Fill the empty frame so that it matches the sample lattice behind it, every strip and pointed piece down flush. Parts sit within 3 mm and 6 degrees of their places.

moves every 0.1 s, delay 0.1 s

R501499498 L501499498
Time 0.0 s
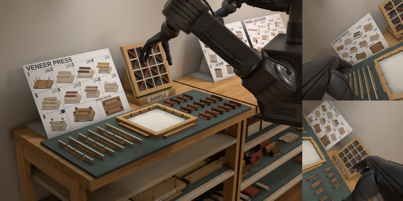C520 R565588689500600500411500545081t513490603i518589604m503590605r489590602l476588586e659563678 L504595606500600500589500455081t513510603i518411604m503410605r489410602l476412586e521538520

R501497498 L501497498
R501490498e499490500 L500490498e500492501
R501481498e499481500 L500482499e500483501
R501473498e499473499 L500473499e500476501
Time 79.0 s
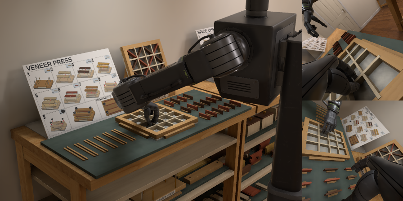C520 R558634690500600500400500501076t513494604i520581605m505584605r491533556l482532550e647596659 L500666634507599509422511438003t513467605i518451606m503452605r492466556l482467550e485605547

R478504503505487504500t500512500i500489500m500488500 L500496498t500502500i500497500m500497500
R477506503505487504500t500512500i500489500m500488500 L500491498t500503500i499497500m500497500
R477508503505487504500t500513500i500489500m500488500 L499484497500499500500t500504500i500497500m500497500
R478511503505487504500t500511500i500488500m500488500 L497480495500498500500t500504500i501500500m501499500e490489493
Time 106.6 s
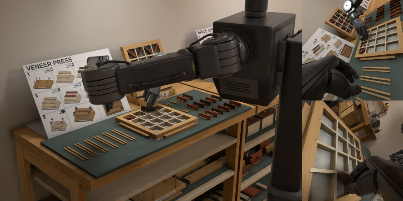C520 R497661666461592495502496400002t512532605i517547604m504546604r492533556l482533551e579603672 L461634596500600500498500400013t513473605i520448606m505448605r492466556l482467550e471580499

R502503500
R501504499500500499500
R500504498500500497500
R499505498500500495500
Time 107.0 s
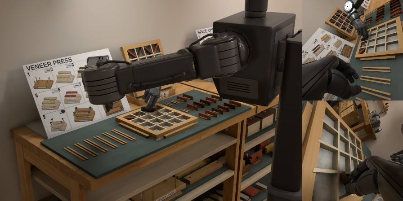C520 R497662667460592495502495400002t512532605i517547604m504546604r492533556l482533551e579604671 L461634596500600500498500400013t513473605i520448606m505448605r492466556l482467550e471580499

R499506499500500494500e484496496
R499506500500500494500e483495497
R499506500500500495500e485495497
R500504500e489497498
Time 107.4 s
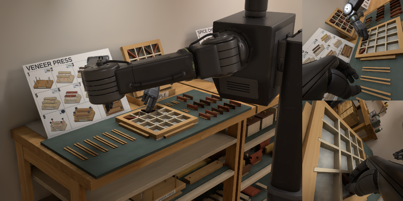C520 R497665666466594495502495400002t512532605i517547604m504546604r492533556l482533551e575603670 L461634596500600500498500400013t513473605i520448606m505448605r492466556l482467550e471580500

hold
hold
hold
hold
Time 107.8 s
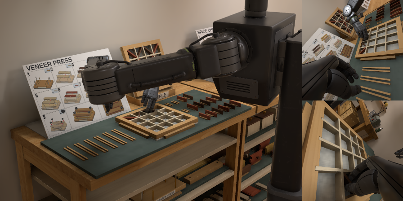C520 R496666666469595495502495400002t512532605i517547604m504546604r492533556l482533551e573602670 L461634596500600500498500400013t513473605i520448606m505448605r492466556l482467550e471580499

Rt500505499i500499500m500498499
Rt500499500i500499500m500499500
R501500500i500501500m500501500
R501499500t500498500i500502500m500502500
R501496500t500498500i500503500m500503500
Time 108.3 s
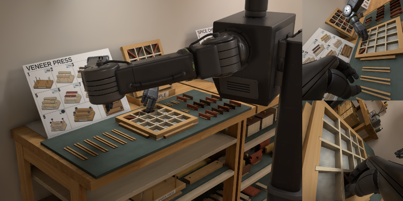C520 R496666666469595495502495400004t512531605i517547605m504547604r492533556l482533551e573602670 L461634596500600500498500400013t513473605i520448606m505448605r492466556l482467550e471580500

R501490500t500497500i500503500m500503500
R502484500500501500500t500497500e502489507
R505480501500502500500t500497499i501501500e506486510
R514478504499506499500t501498499i502500500m501501501
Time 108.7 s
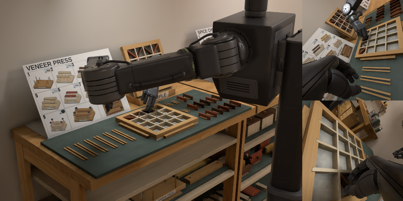C520 R497663667469595495501495400010t512528605i517551605m504550604r492533556l482533551e574600671 L461634596500600500498500400013t513473605i520448606m505448605r492466556l482467550e471580500

R523478508498511498500
R535484513498515498500t501500500i501501501m501501501
R544491516497519497500
R549496518497520497500i501501500
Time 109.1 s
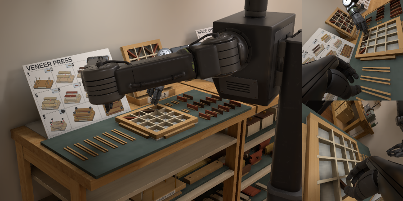C520 R505656670470595498488494401012t513526604i519551605m505551605r492533556l482533551e585596676 L461634596500600500498500400013t513473605i520448606m505448605r492466556l482467550e471580499

R551499519496521497500
R551501519497521497500
R551502519497521497500
R550505519497521497500
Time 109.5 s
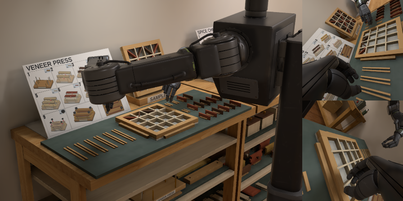C520 R522656677474596502463491408012t513527605i520552605m505551605r492533556l482533551e604592679 L462634596500600500498500400013t513473605i520448606m505448605r492466556l482467550e471580500

R549508519497521497500
R545510517497521497500
R539510515497520497500
R530508511498517498500
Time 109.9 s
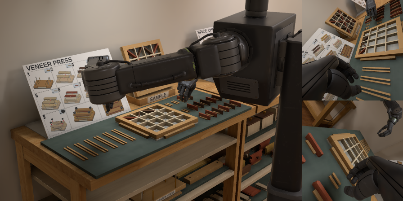C520 R539659684478597504440490420012t513527605i520552605m505551605r492533556l482533551e620585678 L462634596500600500498500400013t513473605i520448606m505448605r492466556l482467550e471580500

R521506507498514498500
R511503503
R505501501
hold
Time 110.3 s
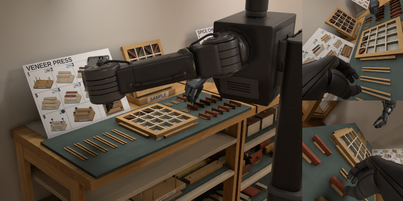C520 R545661687480598505429489431012t513527605i520552605m505551605r492533556l482533551e626581677 L462634596500600500498500400013t513473605i520448606m505448605r492466556l482467550e471580500

hold
hold
R500507498500501500500
R500514497
R500516497
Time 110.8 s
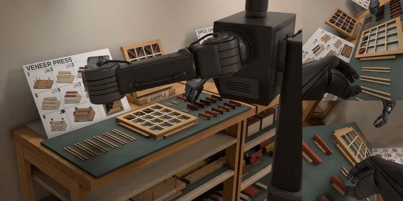C520 R546663687481598505428489431012t513527605i520552605m505551605r492533556l482533551e626581677 L462634596500600500498500400013t513473605i520448606m505448605r492466556l482467550e471580500

R500513498
R500508498
hold
hold
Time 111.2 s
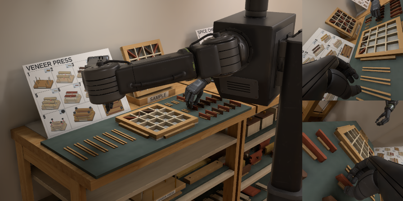C520 R545667686481598505428489431012t513527605i520552605m505551605r492533556l482533551e624584677 L462634596500600500498500400013t513473605i520448606m505448605r492466556l482467550e471580500

hold
Rt500503500i499498500m499498500
Rm499497499
Rt500504500m499497499
Rt500504500i499498500m499496499
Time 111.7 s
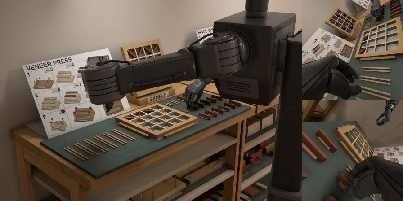C520 R545667686481598505428489431008t513529605i519550605m504549605r492533556l482533551e624585677 L462634596500600500498500400013t513473605i520448606m505448605r492466556l482467550e471580500

Rt500505499i499498500
Rt500506499i499498500m500497499
Rt500507499i499498500m500496499
R500499499t500508498i499497499m500496498
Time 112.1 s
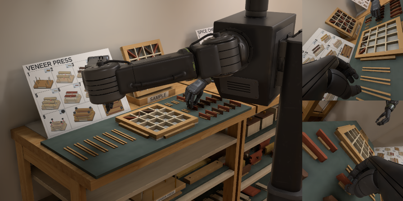C520 R545667686481598505428489431005t513531605i518548605m503547604r492533556l482533551e624584677 L462634596500600500498500400013t513473605i520448606m505448605r492466556l482467550e471580500

Rt500509498i499497499
Rt499509497i500496499m501496498
Rm501496498
hold
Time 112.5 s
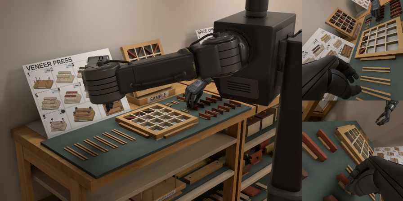C520 R546667686481598505428489431003t513531605i518547605m503546604r492533556l482533551e624584677 L462634596500600500498500400013t513473605i520448606m505448605r492466556l482467550e471580500

hold
R500494499
R500489498
R497483498501503500500
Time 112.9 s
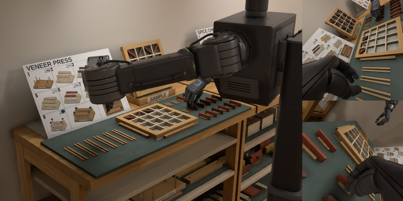C520 R545666686481598505428489431002t512531605i518546605m504546604r492533556l482533551e624584677 L462634596500600500498500400013t513473605i520448606m505448605r492466556l482467550e471580500

R493479496501507500500
R485477494502512499500
R476477491503517499500
R466482488503520500500
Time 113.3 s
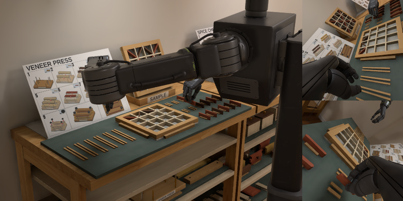C520 R542660685482598509422491438002t512532605i518546605m504546604r492533556l482533551e626581677 L462634596500600500498500400013t513473605i520448606m505448605r492466556l482467550e471580500

R458486486503521500500
R453491484503521500500
R451495483503521500500
R451499483504521501500
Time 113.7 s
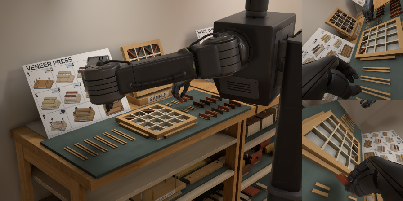C520 R528656681487598516409495459002t512532605i518546605m504546604r492533556l482533551e622582678 L462634596500600500498500400013t513473605i520448606m505448605r492466556l482467550e471580500

R452501484504522501500
R456504486504522501500e462530498
R461506488504522501500e463530495
R471506491504519500500
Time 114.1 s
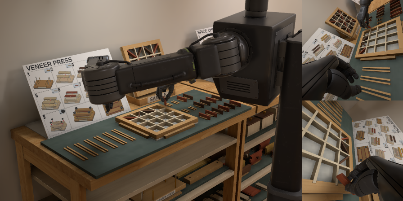C520 R512657677492597523402496483002t512532605i518546605m504546604r492533556l482533551e611591679 L461634596500600500498500400013t513473605i520448606m505448605r492466556l482467550e471580500

R481506493503515500500
R491504496502509500500
R497502498501505500500
hold
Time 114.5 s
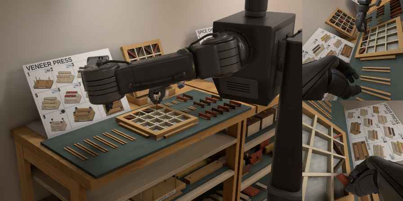C520 R505658675496596527400496499002t512532605i518546605m504546604r492533556l482533551e602598677 L461634596500600500498500400013t513473605i520448606m505448605r492466556l482467550e471580500

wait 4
R501500499
hold
hold
R502502500499499502500
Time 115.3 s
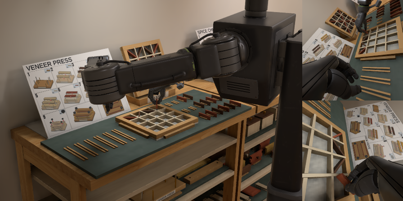C520 R505659675496596527400496500002t512532605i518546605m504546604r492533556l482533551e602598677 L461634596500600500498500400013t513473605i520448606m505448605r492466556l482467550e471580500

R503504501497498504500
R503505501
R502505500
R501505498
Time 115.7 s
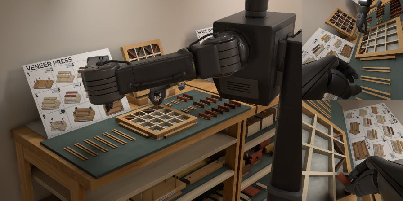C520 R506660675493597524400493498002t512532605i518546605m504546604r492533556l482533551e603598677 L462634596500600500498500400013t513473605i520448606m505448605r492466556l482467550e471580500

R501505497
R501504497
R501503498
R500503500498500501500
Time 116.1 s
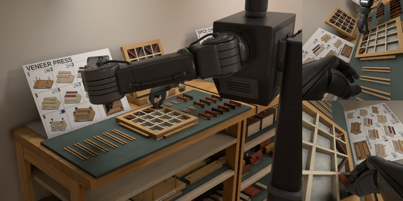C520 R506662675492597524400493498002t512532605i518547605m504546604r492533556l482533551e603599676 L461634596500600500498500400013t513473605i520448606m505448605r492466556l482467550e471580500

R500504501497500501500
R500505501495500500500
R501506501494500500500
R501506501494500500500
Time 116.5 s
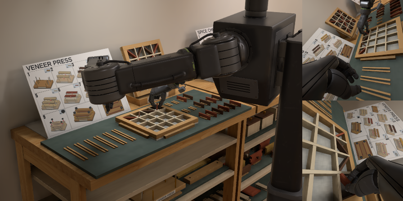C520 R506664675492598520400492498002t512532605i518547605m504546604r492533556l482533551e603600676 L462634596500600500498500400013t513473605i520448606m505448605r492466556l482467550e471580500

R502506501495500500500
R501504501
R501502500
hold
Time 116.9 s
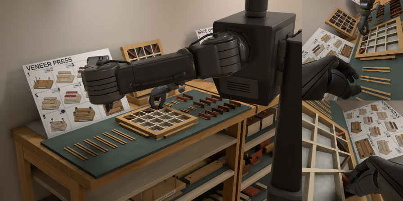C520 R506666675492599515400492499002t512532605i518547605m504546604r492533556l482533551e603599676 L461634596500600500498500400013t513473605i520448606m505448605r492466556l482467550e471580500

hold
Rt500502499i500498499m500498499
Rt501500500i500499500m500499500
R502500499t500499500i500501500m500501500
Rt500499500i500502500m500502500
R502496499t500498500i500503500m500503500
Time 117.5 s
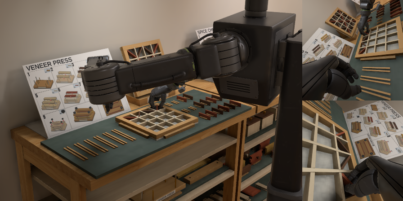C520 R506666675492599515400492499005t513530605i518548605m504547604r492533556l482533551e603599676 L461634596500600500498500400013t513473605i520448606m505448605r492466556l482467550e471580500

R502491499t500497500i500503500m500503500
R503484500i499503500m500503500
R506480501500498501500t500497500i500501500m500502500
R515477505500493501500i501501500m501500501
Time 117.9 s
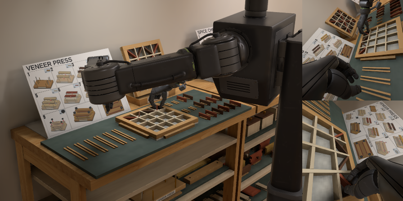C520 R507663675492599515400492499011t512528605i518551605m504551604r492533556l482533551e604598677 L461634596500600500498500400013t513473605i520448606m505448605r492466556l482467550e471580500

R527478510500488501500m501500501
R541484515500482500500t500500499
R552492520500479500500i501500500
R558498523500478501500
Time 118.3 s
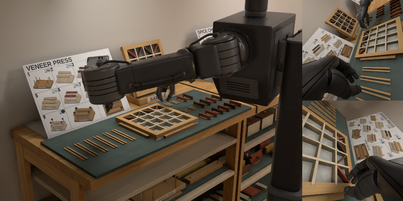C520 R516657679489599514402492483012t512526605i519552605m505551605r492533556l482533551e612590679 L461634596500600500498500400013t513473605i520448606m505448605r492466556l482467550e471580500

R560501525500477501500
R560505525501477501500
R558507524501476502500
R553509522500476502500
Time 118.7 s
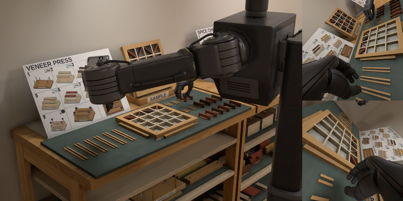C520 R537658687486598511410492457012t512527604i520551605m505551605r492533556l482533551e624580678 L462634596500600500498500400013t513473605i520448606m505448605r492466556l482467550e471580500

R546508519500477502500
R535507513500480502500
R524506509500484501500
R514504504
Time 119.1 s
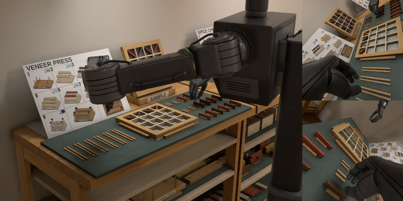C520 R551660694481598507424490436012t512527604i520551605m505551605r492533556l482533551e628578677 L462634596500600500498500400013t513473605i520448606m505448605r492466556l482467550e471580500

hold
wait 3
R500499499
hold
R499499499
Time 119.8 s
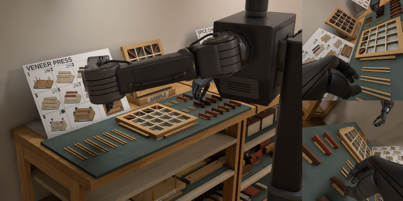C520 R554661694481598506428490431012t512527604i520551605m505551605r492533556l482533551e628579677 L462634596500600500498500400013t513473605i520448606m505448605r492466556l482467550e471580500

hold
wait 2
R501506498500499500500
R500513497
R500516497
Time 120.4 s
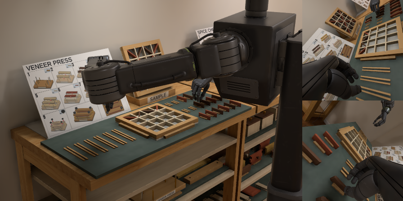C520 R553662694481598505428490431012t512527604i520551605m505551605r492533556l482533551e628579677 L462634596500600500498500400013t513473605i520448606m505448605r492466556l482467550e471580500

R501513498
R501508499
hold
hold
